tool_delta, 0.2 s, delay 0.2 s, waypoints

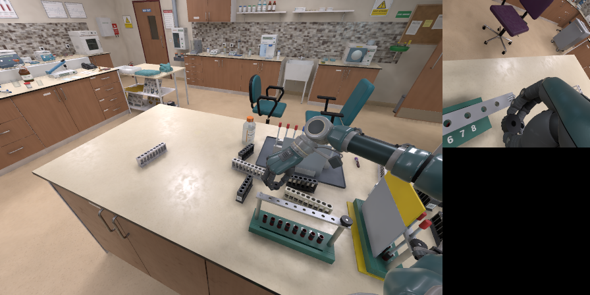R 184 456 420, -2 100 7, -97 0 -23, 20, tips 15 28 124, 24 63 125, 6 62 125, -10 43 56, -22 42 51. Base. Head -29 35. Camera 657, 0 58 81, 100 0 0

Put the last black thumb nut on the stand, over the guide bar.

R506534490496500446485t502513496i498491497m500497499r500500500l500500500 B501500500 E501499
